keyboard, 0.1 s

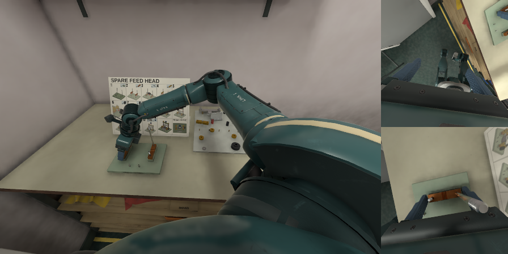R -288 437 369, -42 90 3, 5 -1 100, 84. L -316 162 1, 0 100 0, 74 0 67, 110. Base. Head -42 40. Camera 1327, 0 64 77, 100 0 0

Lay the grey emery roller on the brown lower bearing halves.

R> d2 r9
